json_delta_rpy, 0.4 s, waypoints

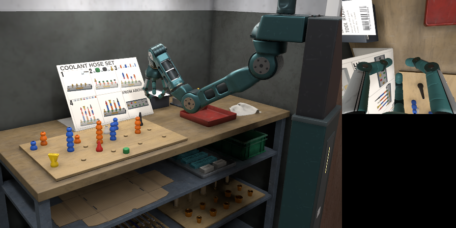R 629 -57 115, 12 -13 -98, -67 72 -18, 37, tips 0 -27 153, 23 13 152, -24 14 153. Base. Camera -364 1250 548, 54 -78 -31, -82 -57 2

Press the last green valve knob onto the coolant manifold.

{"arm": {"position": {"x": -35.7, "y": 151.8, "z": 0.3}, "rotation": {"roll": 0.0, "pitch": -0.3, "yaw": 8.7}, "thumb": {"thumb_x": 0.0, "thumb_y": 0.2, "thumb_z": 0.1}, "index": {"index_x": 0.0, "index_y": 0.7, "index_z": 0.1}, "middle": {"middle_x": -0.4, "middle_y": 0.3, "middle_z": -0.2}}, "base": {"forward": -0.1, "left": 0.0, "turn_left": 0.0}}
